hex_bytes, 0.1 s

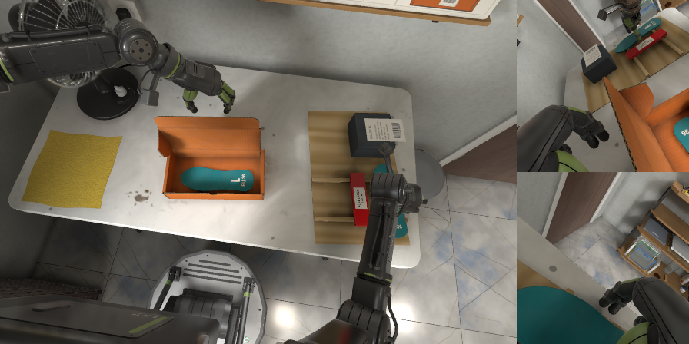R 396 777 213, -1 100 9, 100 1 0, 82, tips 15 -2 124, 24 95 125, 6 95 125, -10 41 66, -21 39 59. L -113 582 385, -1 100 0, -100 -1 -10, 62, tips 15 -8 124, 24 -86 125, 6 -86 126, -10 -40 66, -21 -40 60. Base. Camera 809, 1 94 35, 100 -1 0

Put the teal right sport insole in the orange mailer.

7FC803824800800800256800800800800800800800800800800800800800800800800800800800800800596800800800800800800800800800800800800800800800800800800
